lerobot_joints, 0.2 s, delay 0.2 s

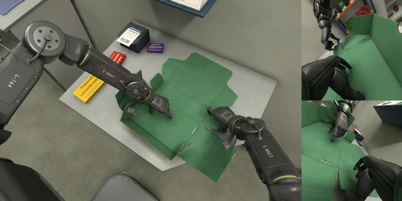R joints 89 33 -130 69 -10 27 92, 595 -148 34, 7 13 -99, 40 90 14, 34, tips 10 6 92, 13 69 91, 5 36 62, -8 34 56, -18 33 50. L joints 97 21 -141 91 -42 6 136, 503 42 13, 1 0 -100, -35 94 0, 46, tips 13 1 104, 12 -79 104, 5 -37 63, -8 -34 55, -18 -33 50. Torso joints 747. Base. Camera 267 -164 751, 32 34 -89, 61 -79 -8
{"right_j1.pos": 89.4, "right_j2.pos": 32.6, "right_j3.pos": -130.4, "right_j4.pos": 68.6, "right_j5.pos": -9.6, "right_j6.pos": 27.2, "right_j7.pos": 92.3, "right_grip.pos": 42, "right_thumb_x.pos": 10.2, "right_thumb_y.pos": 6.1, "right_thumb_z.pos": 92.1, "right_index_x.pos": 13.2, "right_index_y.pos": 68.5, "right_index_z.pos": 91.1, "right_middle_x.pos": 5.4, "right_middle_y.pos": 36.5, "right_middle_z.pos": 62.0, "right_ring_x.pos": -8.3, "right_ring_y.pos": 33.7, "right_ring_z.pos": 55.5, "right_little_x.pos": -17.6, "right_little_y.pos": 33.2, "right_little_z.pos": 50.0, "left_j1.pos": 97.3, "left_j2.pos": 20.7, "left_j3.pos": -141.0, "left_j4.pos": 90.7, "left_j5.pos": -42.0, "left_j6.pos": 6.4, "left_j7.pos": 135.9, "left_grip.pos": 58, "left_thumb_x.pos": 12.7, "left_thumb_y.pos": 0.9, "left_thumb_z.pos": 103.8, "left_index_x.pos": 12.0, "left_index_y.pos": -79.5, "left_index_z.pos": 104.4, "left_middle_x.pos": 5.4, "left_middle_y.pos": -36.8, "left_middle_z.pos": 62.8, "left_ring_x.pos": -8.4, "left_ring_y.pos": -33.5, "left_ring_z.pos": 55.3, "left_little_x.pos": -18.0, "left_little_y.pos": -32.9, "left_little_z.pos": 50.5, "t1.pos": 747.1, "forward.pos": 0.0, "left.pos": 0.0, "turn_left.pos": 0.0}

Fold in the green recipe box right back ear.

{"right_j1.pos": 87.8, "right_j2.pos": 36.6, "right_j3.pos": -121.7, "right_j4.pos": 72.9, "right_j5.pos": -6.8, "right_j6.pos": 27.0, "right_j7.pos": 87.7, "right_grip.pos": 31, "right_thumb_x.pos": 15.4, "right_thumb_y.pos": 14.7, "right_thumb_z.pos": 89.0, "right_index_x.pos": 13.3, "right_index_y.pos": 68.8, "right_index_z.pos": 91.0, "right_middle_x.pos": 4.6, "right_middle_y.pos": 36.5, "right_middle_z.pos": 62.1, "right_ring_x.pos": -8.6, "right_ring_y.pos": 33.7, "right_ring_z.pos": 56.1, "right_little_x.pos": -17.4, "right_little_y.pos": 33.2, "right_little_z.pos": 50.1, "left_j1.pos": 94.8, "left_j2.pos": 20.9, "left_j3.pos": -139.9, "left_j4.pos": 88.9, "left_j5.pos": -42.5, "left_j6.pos": 7.0, "left_j7.pos": 134.9, "left_grip.pos": 35, "left_thumb_x.pos": 12.5, "left_thumb_y.pos": -9.3, "left_thumb_z.pos": 103.8, "left_index_x.pos": 13.3, "left_index_y.pos": -77.0, "left_index_z.pos": 105.4, "left_middle_x.pos": 5.4, "left_middle_y.pos": -36.8, "left_middle_z.pos": 63.1, "left_ring_x.pos": -8.6, "left_ring_y.pos": -33.7, "left_ring_z.pos": 54.6, "left_little_x.pos": -17.9, "left_little_y.pos": -32.9, "left_little_z.pos": 50.8, "t1.pos": 745.7, "forward.pos": 0.0, "left.pos": 0.1, "turn_left.pos": 0.1}
